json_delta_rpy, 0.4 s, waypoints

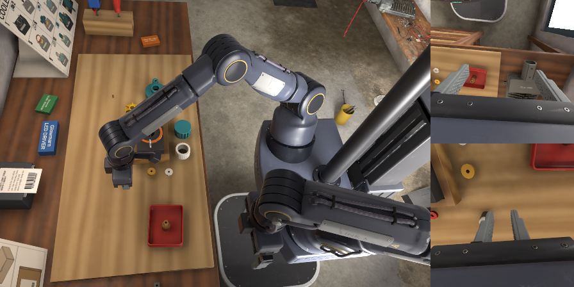R 584 -29 98, 0 0 -100, 0 100 0, 28. L 296 218 299, 0 0 -100, 0 100 0, 110. Base. Camera 491 411 1013, -17 -51 -84, -99 12 12

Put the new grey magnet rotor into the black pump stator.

{"right": {"position": {"x": 37.8, "y": -42.9, "z": -8.6}, "rotation": {"roll": 0.0, "pitch": 0.1, "yaw": 0.0}}, "left": {"position": {"x": 0.1, "y": -0.3, "z": 0.0}, "rotation": {"roll": 0.1, "pitch": 0.0, "yaw": 0.0}}}
